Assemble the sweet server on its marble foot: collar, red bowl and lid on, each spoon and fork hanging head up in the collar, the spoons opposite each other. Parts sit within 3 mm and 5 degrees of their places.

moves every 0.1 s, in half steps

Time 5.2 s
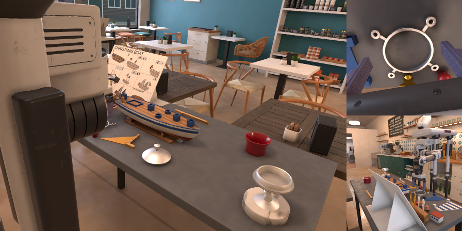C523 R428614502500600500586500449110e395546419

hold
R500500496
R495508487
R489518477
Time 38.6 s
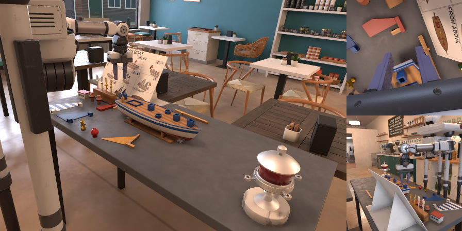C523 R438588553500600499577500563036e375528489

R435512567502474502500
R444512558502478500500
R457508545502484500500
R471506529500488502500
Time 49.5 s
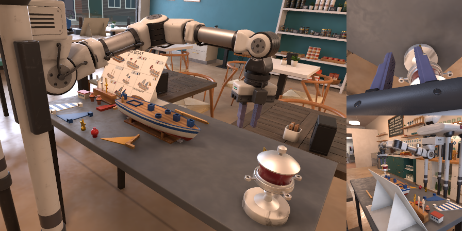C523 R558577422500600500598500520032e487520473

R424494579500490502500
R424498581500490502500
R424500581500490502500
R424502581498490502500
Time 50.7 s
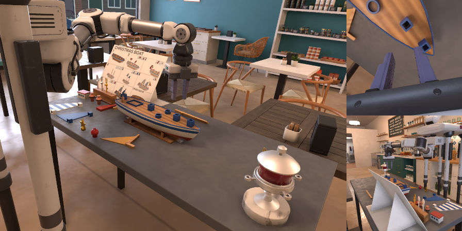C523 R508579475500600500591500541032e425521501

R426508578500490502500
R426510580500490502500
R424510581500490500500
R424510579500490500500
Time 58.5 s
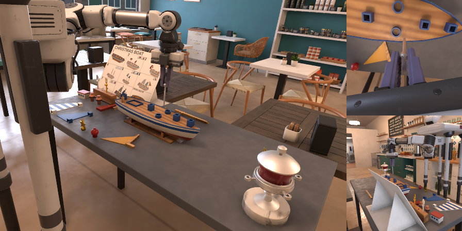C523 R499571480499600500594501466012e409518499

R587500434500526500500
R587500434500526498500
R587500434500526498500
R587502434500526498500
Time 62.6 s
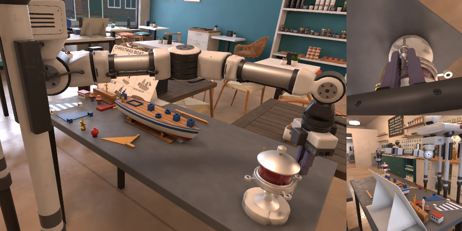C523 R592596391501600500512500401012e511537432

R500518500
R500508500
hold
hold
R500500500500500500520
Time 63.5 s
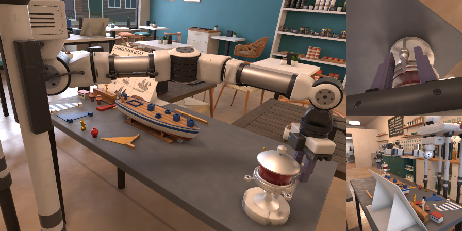C523 R592599391501600500512500401032e511539432

hold
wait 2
R500480500
R500460500
R498438500
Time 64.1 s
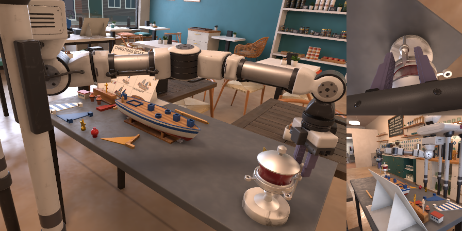C523 R592593391501600500512500401032e511537432

R494424505500502500500
R478426522500506500500
R458436543500508500500
R442456561498508502500
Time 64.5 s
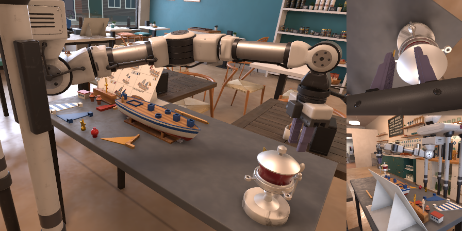C523 R585578398501600500507500400032e508528439

R431474572498508502500
R424488579500508502500
R422494579500510502500
R422500579500510502500
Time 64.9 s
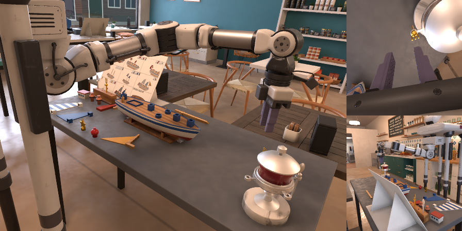C523 R569575415501600500501500400032e496524462

R424502579500510502500
R424504579500508502500e428506582
R422506577498508502500
R422508579498510502500
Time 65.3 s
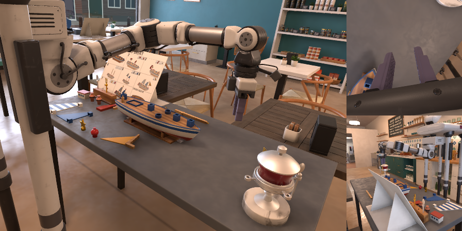C523 R553575432501600500494500400032e481524481

R424506579500510502500
R424508579500510502500
R422508579498510502500
R422508579498508502500
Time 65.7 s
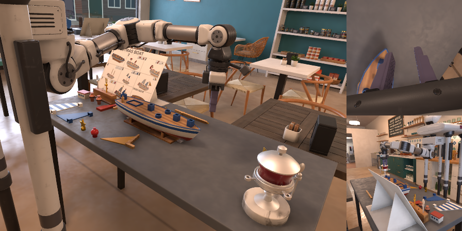C523 R536577449501600499487500401032e461525494

R424508577500508502500
R424508577500510502500
R424508579500510502500
R424508579500508502500e402520523
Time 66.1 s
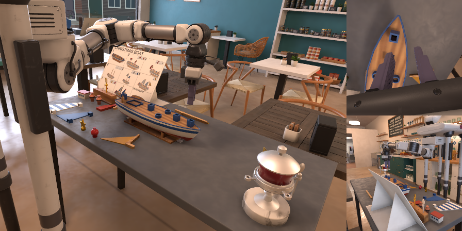C523 R519579466501600500480500402032e440528502

R424508579500508502500e403524517
R424508579500510500500
R424508579500510500500
R424508577500508502500
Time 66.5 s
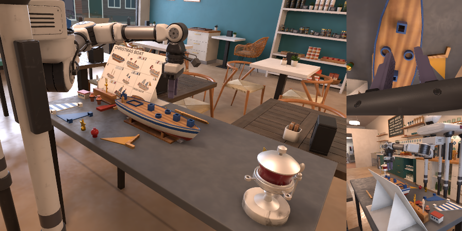C523 R502580483501600500473500404032e418532504

R424508577500508502500
R424508577500510502500
R424508579500510500500
R424508579500508500500
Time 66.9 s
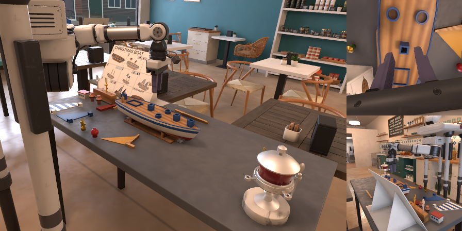C523 R486582500501600499466500406032e399536501

R424508577500508502500
R424508577500510502500
R424508579500510500500e445520478
R424508579500508500500
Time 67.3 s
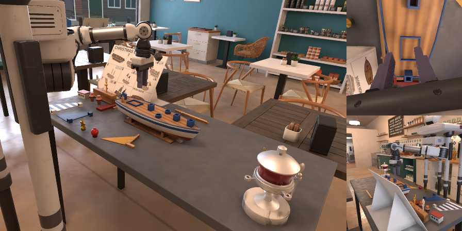C523 R469584517501600499460499409032e385539496

R424508577500508502500
R424508577502508502500
R424508577502508500500
R424508579500510500500
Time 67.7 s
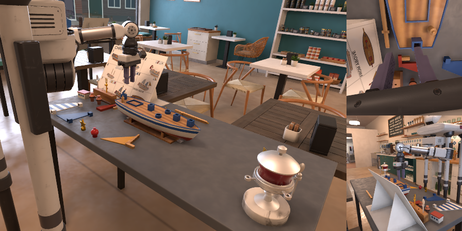C523 R452585534501600499454500411032e376541492

R424508579500510502500
R426508576502508502500
R424506577502508500500
R424508577500510500500
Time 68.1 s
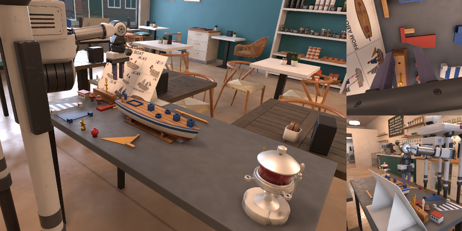C523 R436587551500600499448500415032e372542490

R424508577500510500500
R426508578502508502500
R426506578502508502500
R426506576502510500500
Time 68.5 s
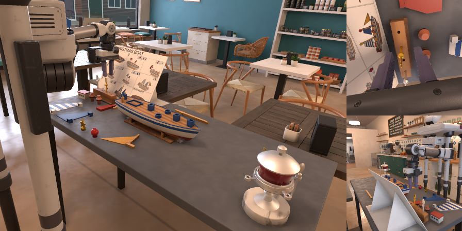C523 R419589568500600499442499419032e375542491

R426506576502510500500
R431506572502508502500
R441504565502508502500
R455502549
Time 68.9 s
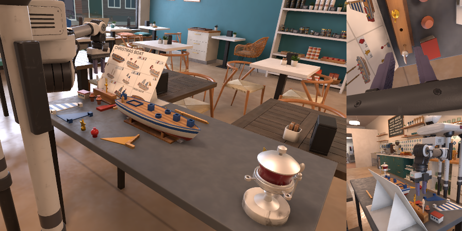C523 R405591583501600499437500423032e383541496

R471502533500504502500
R488500517
hold
R500500500
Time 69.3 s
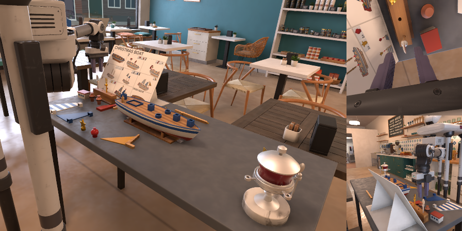C523 R402591586500600499436499424032e389540498

hold
R500502500
R500516502
R498530504502498500500
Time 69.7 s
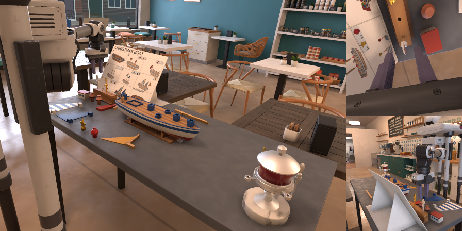C523 R402593586500600499436499423032e388541498

R498538502
R500538500
R502536500
R500532500
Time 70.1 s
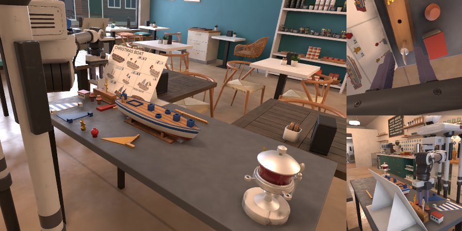C523 R402601587500600500436500423032e387545498

R500526500
R500522500
R500514500
hold
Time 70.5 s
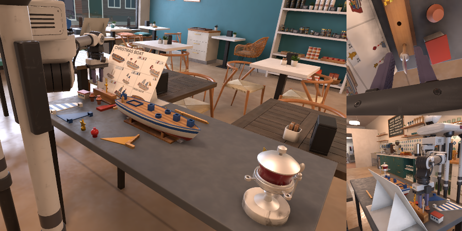C523 R402605587500600500436500423032e387548498

hold
hold
R500498500500500500468
hold
R500500500
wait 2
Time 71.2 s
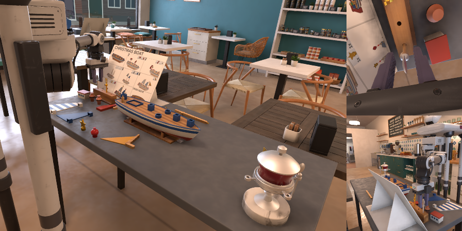C523 R402605587500600500436500423022e387548498

hold
hold
hold
R500492500
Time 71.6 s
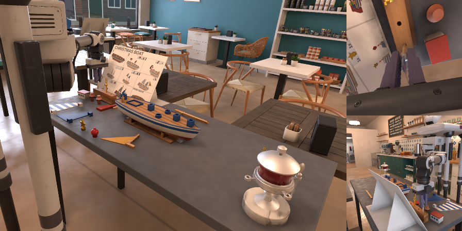C523 R402605587500600500436500423012e387548498

R500476500
R500458500
R500448500
R505442491500504500500
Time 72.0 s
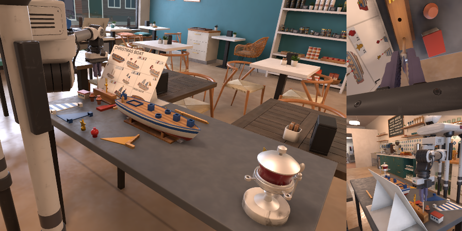C523 R402595586500600500436500423012e387544498

R512440479498512500500
R522442459498520500500
R537450434500524498500e438490468
R547460416500526498500
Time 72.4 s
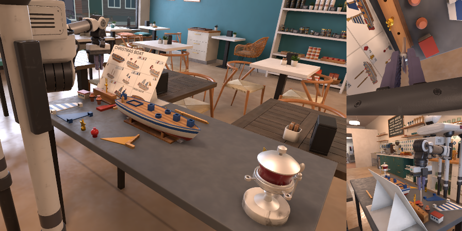C523 R408583575500600501425500434012e378539493

R553468412498528498500
R557476411498528500500
R559480413498528500500e467472471
R561482413498528498500e473468475
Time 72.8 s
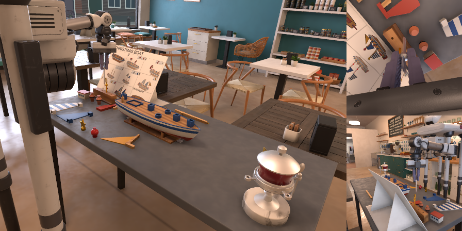C523 R420578556499600501413500451012e368536486

R563484411498528498500
R563486411498528498500
R565488413496528498500
R565490414498528498500e499476494
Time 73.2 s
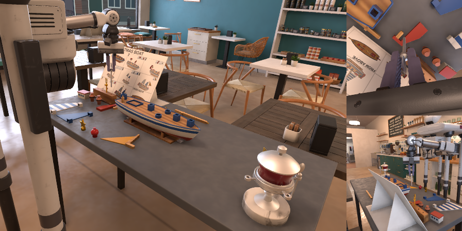C523 R434575537500600500404500471012e364533482

R567490414498528500500e503460494
R567492412498528500500e508470499
R569494414498528498500
R569494416498528498500
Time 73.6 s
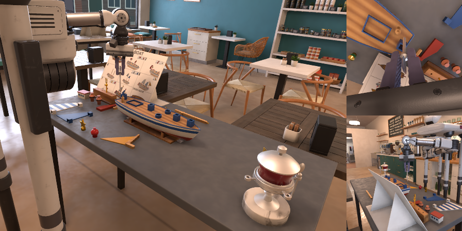C523 R448573518500600500400500491012e366527482

R569492414500528498500
R569494414500530498500
R569496416498530500500
R569496416498528500500
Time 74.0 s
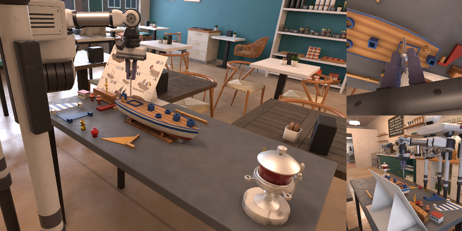C523 R463572499499600500401499514012e373525487

R569496416498528498500
R567498416500528498500
R567498416500528500500
R569498416498526500500
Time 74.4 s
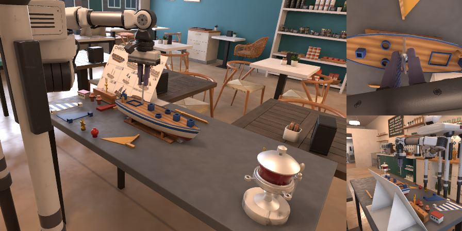C523 R478572481500600500406500534012e387522494

R571498416498528500500
R569498416500528498500e598496528
R569500416500528498500
R570500418500528500500
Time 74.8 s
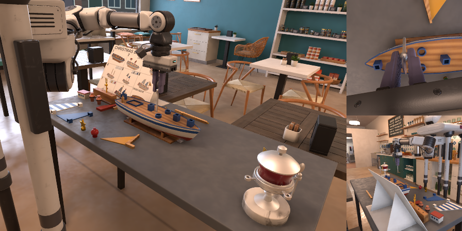C523 R493571463500600500415500553012e409520500

R570500418500528500500
R569500416498528498500
R570500418498528498500
R570502418500528500500
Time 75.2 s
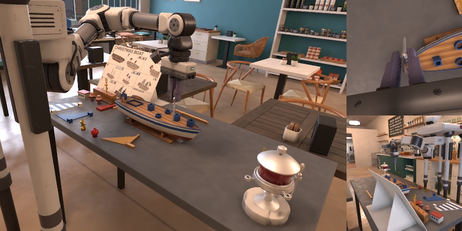C523 R508571444500600500429500570012e434517500

R570502418500528498500
R570502418500528498500
R570502418500526498500
R570502418500526500500
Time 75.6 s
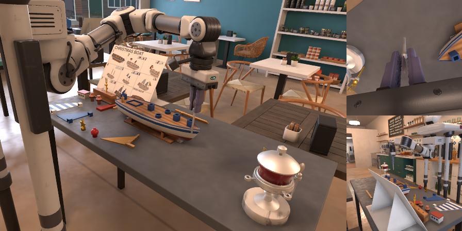C523 R523572426500600500445500583012e458516492

R572502418500528500500
R570504418500528498500
R570504418500528498500
R570504418500528498500
